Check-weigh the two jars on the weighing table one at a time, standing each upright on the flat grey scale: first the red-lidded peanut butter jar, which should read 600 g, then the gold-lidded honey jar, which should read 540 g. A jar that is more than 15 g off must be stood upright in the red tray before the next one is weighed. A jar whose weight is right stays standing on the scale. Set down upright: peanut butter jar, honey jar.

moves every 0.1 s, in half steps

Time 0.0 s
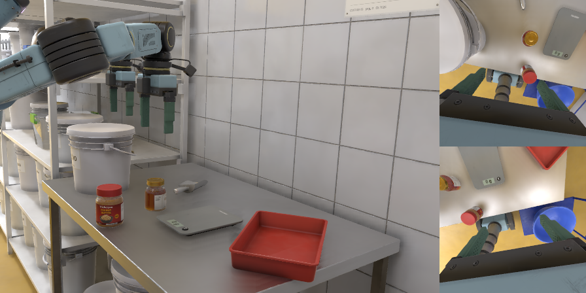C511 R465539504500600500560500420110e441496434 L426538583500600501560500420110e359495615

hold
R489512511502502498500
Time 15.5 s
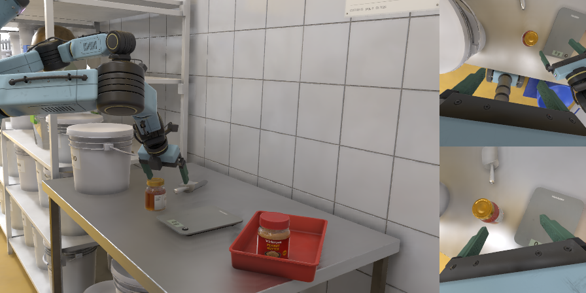C511 R463586566515582555596500473110e453513466 L426538583500600501560501420110e359495615

R438506562506474499500e501502550
R452504547506480499500
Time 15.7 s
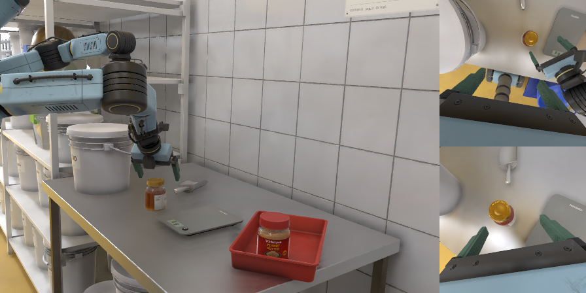C511 R455587573510581558598500483110e453513472 L426538583500600501560500420110e359495615

R474504525502488500500
hold
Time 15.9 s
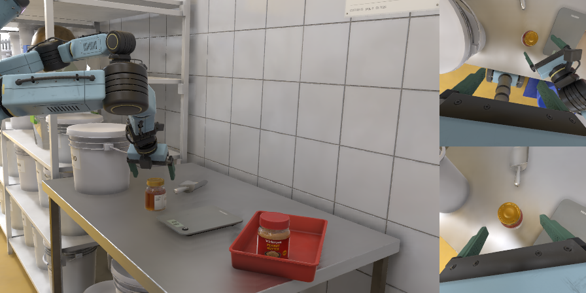C511 R452587576507581559599500488110e453513474 L426538583500600501560500420110e359495615

hold
hold
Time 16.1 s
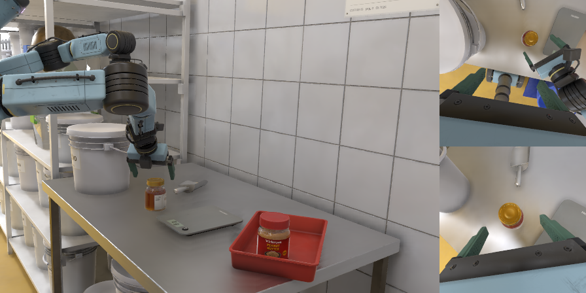C511 R452587576507581559599500488110e453513475 L426538583500600501560500420110e359495615

hold
R499522514
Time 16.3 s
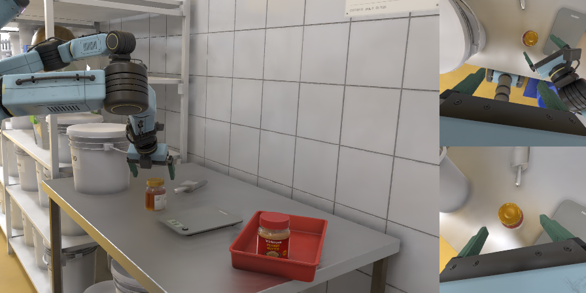C511 R452588576507580559599500488110e453513475 L426538583500600501560500420110e359495615

R497548528
R499566536
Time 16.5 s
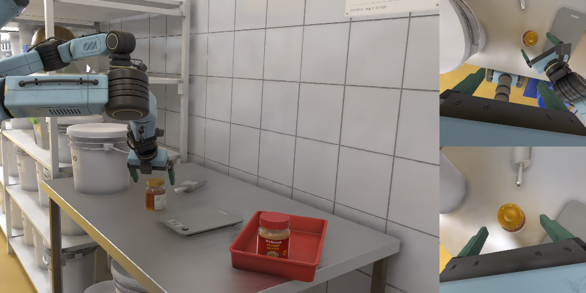C511 R451594580507581559599500488110e453516478 L426538583500600501560500420110e359495615

R504568538500500500487
R503560532
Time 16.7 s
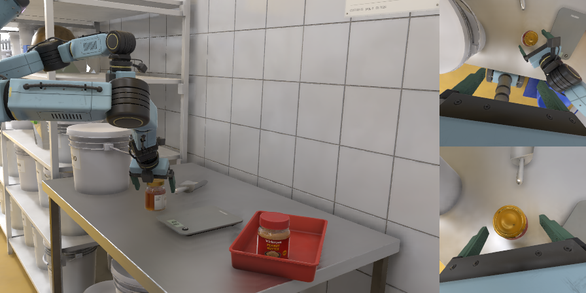C511 R452602584507581559599500488101e453521484 L426538583500600501560500420110e359495615

R502542524
R503522512
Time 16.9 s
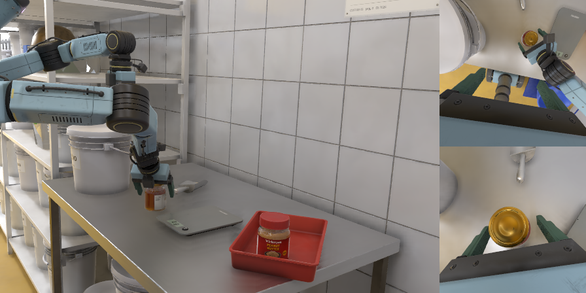C511 R452606587507581559599500488097e452525487 L426538583500600501560500420110e359495615

R502506504
hold
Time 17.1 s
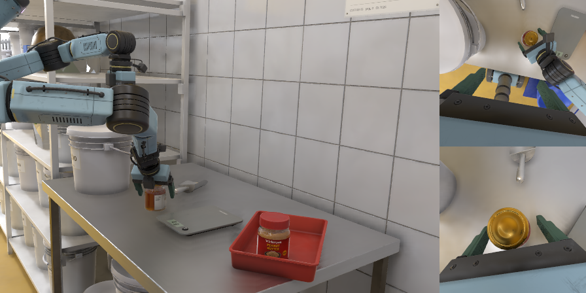C511 R452606587507581559599500488097e452525488 L426538583500600501560500420110e359495615

R500500500500500500460
R500500500500500500460
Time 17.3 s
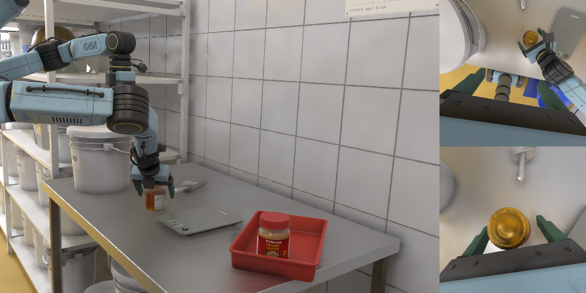C511 R452606587507581559599500488089e452525488 L426538583500600501560500420110e359495615

R500500500500500500460
R500498500500500500460
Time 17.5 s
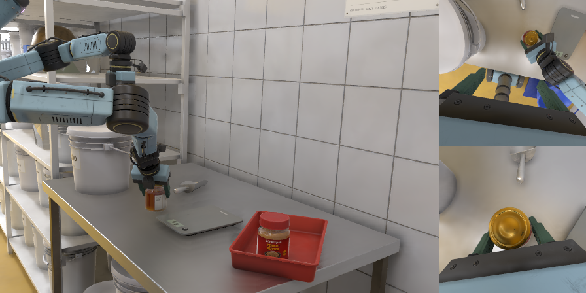C511 R452606587507581559599500488067e452526488 L426538583500600501560500420110e359495615

R500500498500500500460
R500498500500500500490
R500498500500500500490
R500498500500500500490
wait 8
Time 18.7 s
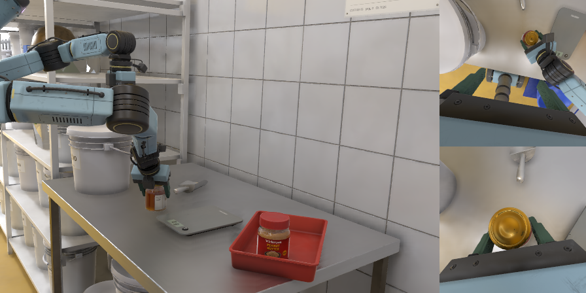C511 R452606587507581559599500488067e452525488 L426538583500600501560500420110e359495615

R500478500
R500458500
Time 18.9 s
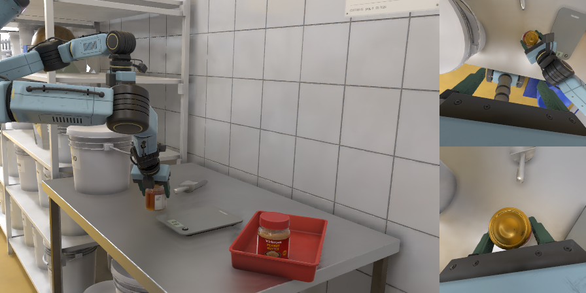C511 R452605587507581559599500488067e452525488 L426538583500600501560500420110e359495615

R500436500
R500428498
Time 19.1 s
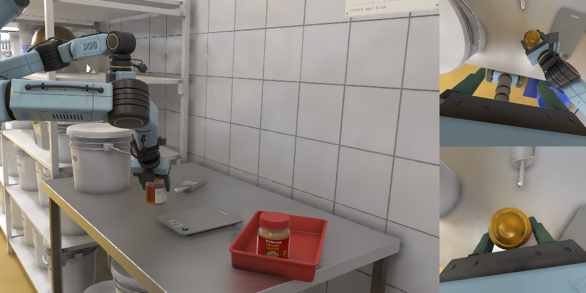C511 R452598587507581559599500488067e452521486 L426538583500600501560500420110e359495615

R498438500e501464488
R500458500e499472494
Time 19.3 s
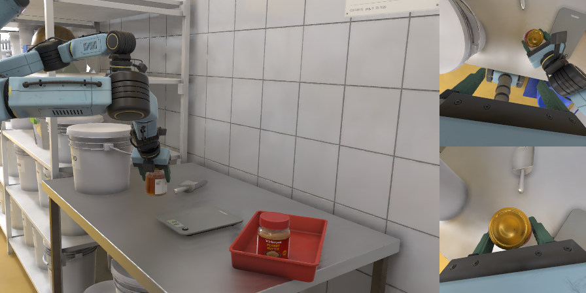C511 R452591587507581559599500488067e452517485 L426538583500600501560500420110e359495615

R500480500e500486496
Re500498500
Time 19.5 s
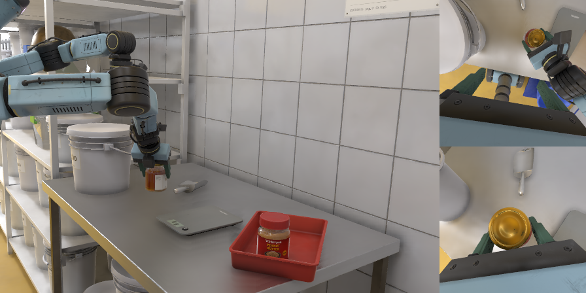C511 R452589587507581559599500488067e452515485 L426538583500600501560500420110e359495615

hold
hold
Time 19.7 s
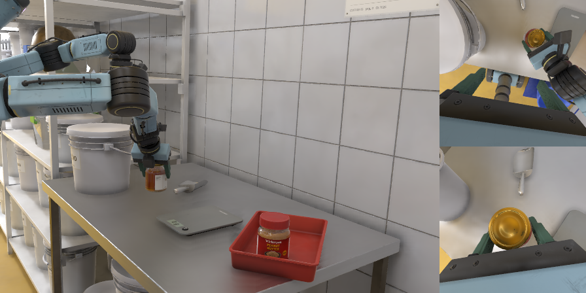C511 R452589587507581559599500488067e452515485 L426538583500600501560500420110e359495615

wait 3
R498498498
hold
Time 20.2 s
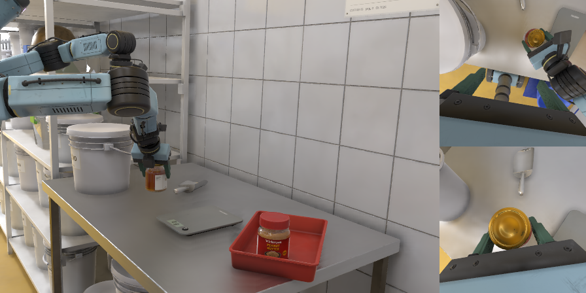C511 R452589587507581559599500488067e452515485 L426538583500600501560500420110e359495615

hold
R500498500
hold
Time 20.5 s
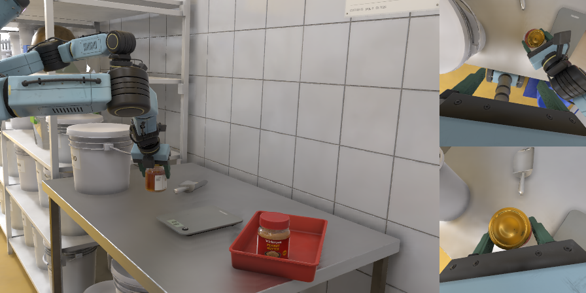C511 R452590587507581559599500488067e452515485 L426538583500600501560500420110e359495615

R515498491502504500500
R542496472502510500500
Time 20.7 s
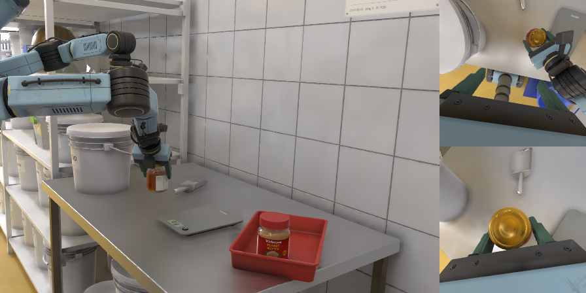C511 R454590585508580559599500486067e452516484 L426538583500600501560500420110e359495615

R570498453500516500500
R587498446500520500500e504494459
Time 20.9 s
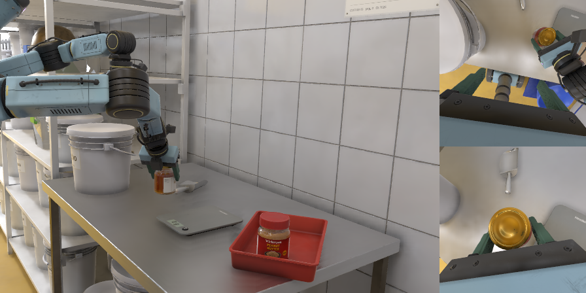C511 R463590580512581558598501479067e453516480 L426538583500600501560500420110e359495615

R595498441500522500500
R597496439500522498500
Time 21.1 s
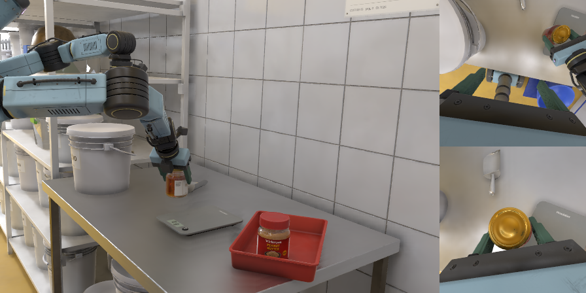C511 R474590574517581557596500471067e453515475 L426538583500600501560500420110e359495615

R596500437500522498500
R593510439500522500500
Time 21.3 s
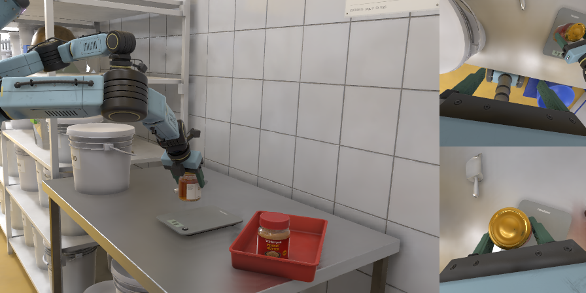C511 R484590567522581555593500463067e454516470 L426538583500600501560500420110e359495615

R578524451500520500500
R553542467500516500500
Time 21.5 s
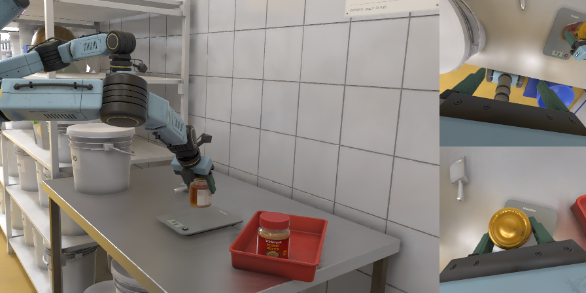C511 R492594562525581553590500457067e454519468 L426538583500600501560500420110e359495615

R528548481500510500500
R509540493
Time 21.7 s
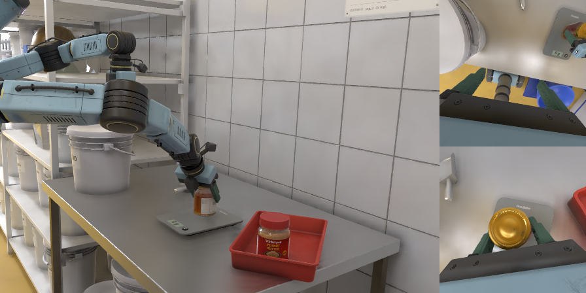C511 R495600561527581553589500454067e454522468 L426538583500600501560500420110e359495615

R500526500500502500525
hold
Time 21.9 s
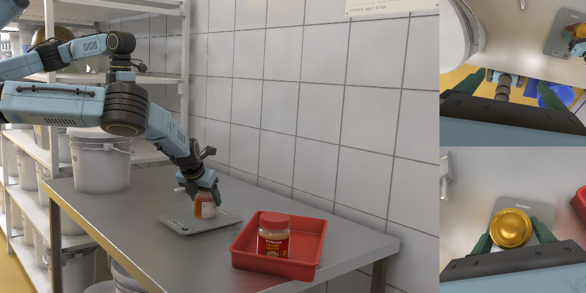C511 R495601561527580553589500454081e454524469 L426538583500600501560500420110e359495615

R498504498500500500500
hold
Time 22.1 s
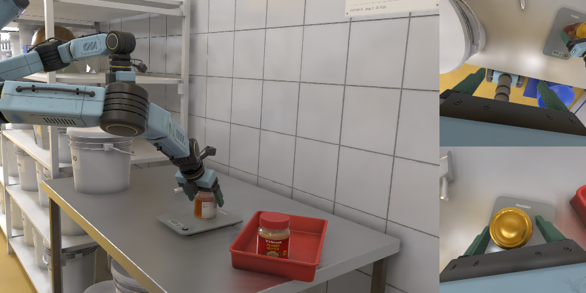C511 R495602561527580553589500454092e454524469 L426538583500600501560500420110e359495615

hold
hold
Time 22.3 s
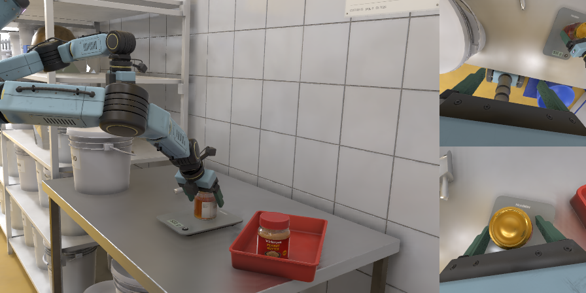C511 R495602561527580553589500454092e454524469 L426538583500600501560500420110e359495615

R491474487500500500517e500476482 Le500500502
R483444473
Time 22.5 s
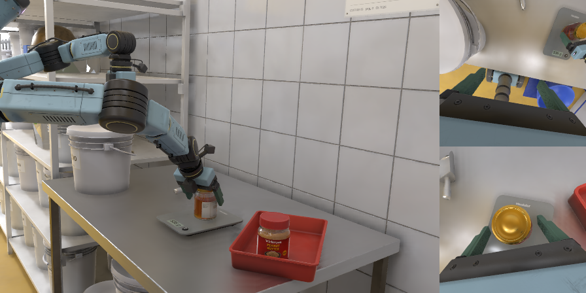C511 R494598559527580553589500454106e454522468 L426538583500600501560500420110e359495615

R481420464
R476414458
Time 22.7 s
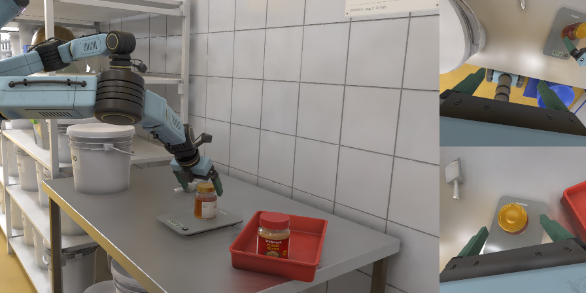C511 R491589554528580553589500454109e453517461 L426538583500600501560500420110e359495615

R476408458
R476410460
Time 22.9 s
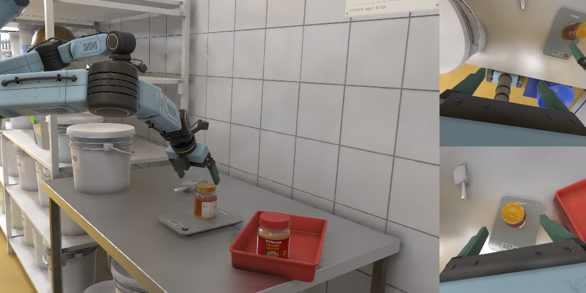C511 R489579550528580553589500454109e452513454 L426538583500600501560500420110e359495615

R479422466
R484442475e487476467
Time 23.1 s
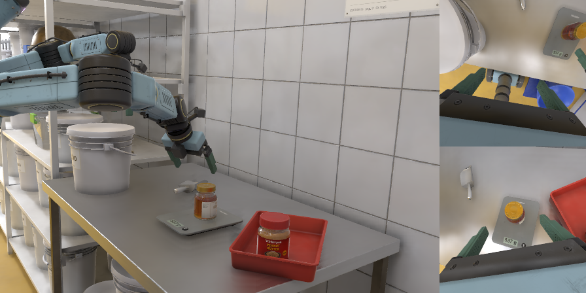C511 R487571546528580553589500454109e450510448 L426538583500600501560500420110e359495615

R491470489
R498490496
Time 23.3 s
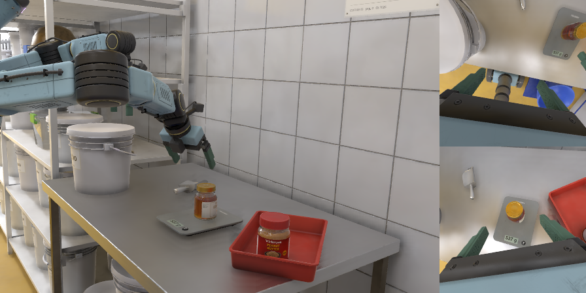C511 R486568545527580553589500454109e449508446 L426538583500600501560500420110e359495615

hold
hold
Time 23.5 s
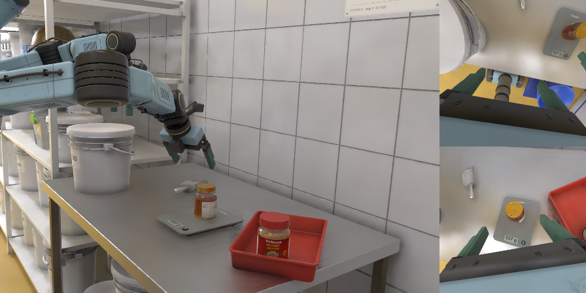C511 R486568545527580553589500454109e449508446 L426538583500600501560500420110e359495615

hold
hold
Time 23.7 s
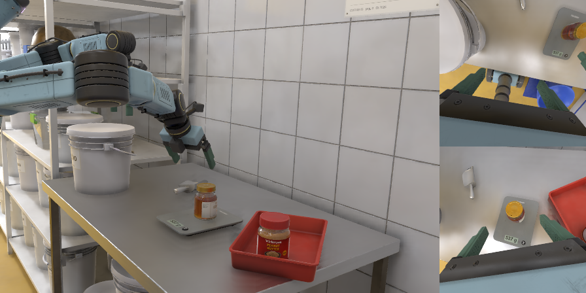C511 R486568545527580553589500454109e449508446 L426538583500600501560500420110e359495615

hold
hold
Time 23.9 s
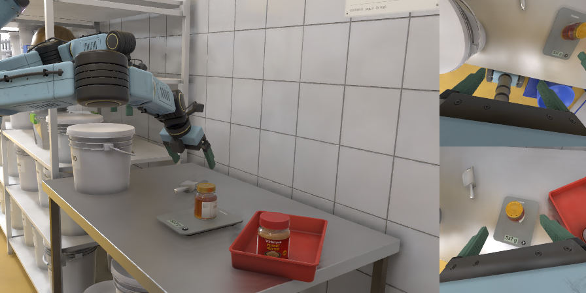C511 R486568545527580553589500454109e449508446 L426538583500600501560500420110e359495615

hold
hold
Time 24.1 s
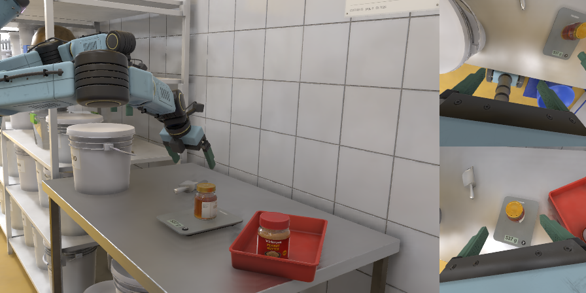C511 R486568545527580553589500454109e449508446 L426538583500600501560500420110e359495615

done
